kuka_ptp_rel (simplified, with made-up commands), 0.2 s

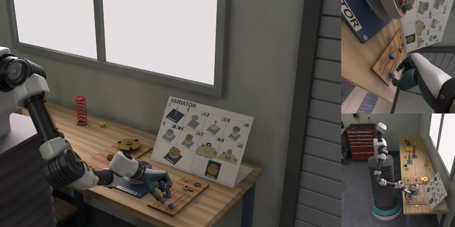R joints -34 41 97 -26 -45 41, 265 -551 50, -9 -64 -77, 99 -15 0, 13, tips 15 27 124, 15 67 126, 6 43 74, -10 40 66, -21 39 60. Torso joints 439. Base. Camera -1043 -1230 1028, 82 41 -40, 45 -89 0

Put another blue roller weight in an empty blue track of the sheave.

PTP_REL {A1 0.23, A2 0.04, A3 -0.05, A4 0.24, A5 -0.04, A6 -0.25}
GRIP(13.4)
